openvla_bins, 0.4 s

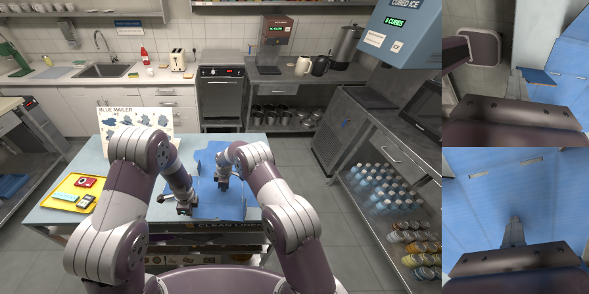R 14 210 876, 0 72 70, -9 69 -72, 0. L -134 278 740, 0 72 69, 7 -69 72, 0. Base. Head 0 43. Camera 1650, 0 -73 -69

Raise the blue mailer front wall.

128 129 129 128 128 128 0 130 93 135 128 128 128 0 128 128 128 128 128
